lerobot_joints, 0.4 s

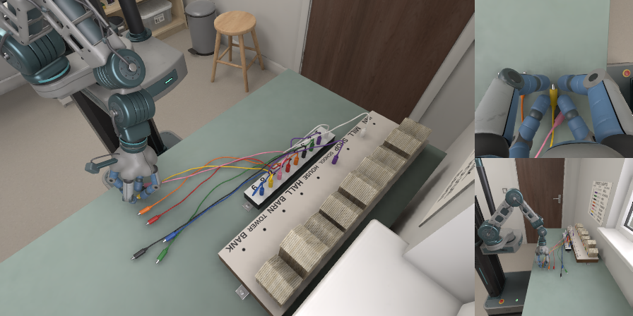R joints 95 -108 36 120 22 29 -127, 369 -204 772, -3 -34 -94, -65 72 -24, 23, tips 0 -21 157, 21 0 157, 0 21 157, -21 0 157. Torso joints 553. Camera 841 -270 1404, -43 41 -80, 74 68 -5
{"j1.pos": 94.9, "j2.pos": -108.3, "j3.pos": 35.5, "j4.pos": 119.6, "j5.pos": 21.8, "j6.pos": 29.5, "j7.pos": -127.2, "grip.pos": 14, "thumb_x.pos": 0.0, "thumb_y.pos": -20.9, "thumb_z.pos": 157.2, "index_x.pos": 20.6, "index_y.pos": 0.0, "index_z.pos": 157.1, "middle_x.pos": 0.0, "middle_y.pos": 20.7, "middle_z.pos": 157.2, "ring_x.pos": -20.6, "ring_y.pos": 0.0, "ring_z.pos": 157.2, "t1.pos": 553.4}

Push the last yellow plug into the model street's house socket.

{"j1.pos": 94.4, "j2.pos": -108.7, "j3.pos": 36.6, "j4.pos": 119.7, "j5.pos": 21.6, "j6.pos": 28.5, "j7.pos": -125.8, "grip.pos": 14, "thumb_x.pos": 0.0, "thumb_y.pos": -21.1, "thumb_z.pos": 157.2, "index_x.pos": 20.8, "index_y.pos": 0.0, "index_z.pos": 157.1, "middle_x.pos": 0.0, "middle_y.pos": 21.0, "middle_z.pos": 157.3, "ring_x.pos": -20.8, "ring_y.pos": 0.0, "ring_z.pos": 157.2, "t1.pos": 553.4}
